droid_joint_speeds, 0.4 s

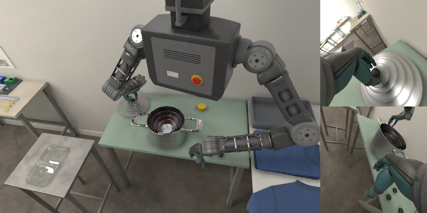R joints -17 48 -105 115 -53 -57 58, -142 -95 151, -7 -15 -99, 46 87 -17, 79, tips 15 0 124, 21 93 125, 4 94 126, -12 94 122. L joints -34 28 10 93 -5 -73 114, 182 565 82, 1 -1 -100, 31 -95 2, 41, tips 15 -18 124, 24 -75 126, 6 -75 125, -10 -40 66. Torso joints 622. Base. Camera -692 -292 1171, 58 40 -71, 47 -87 -11

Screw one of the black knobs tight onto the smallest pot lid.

[0.00, 0.00, 0.00, 0.00, 0.00, 0.00, 0.00, 0.18, 0.000, 0.000, 0.000, 0.000, 0.000, 0.000, 0.000, 0.000, 0.000, 0.000, 0.000, 0.000, 0.62, -0.29, 0.41, -0.47, 0.12, -0.80, 0.73, 0.57, 0.000, 0.000, 0.000, 0.000, 0.000, 0.000, 0.000, 0.000, 0.000, 0.000, 0.000, 0.000, -0.002, 0.000, 0.000, 0.000]
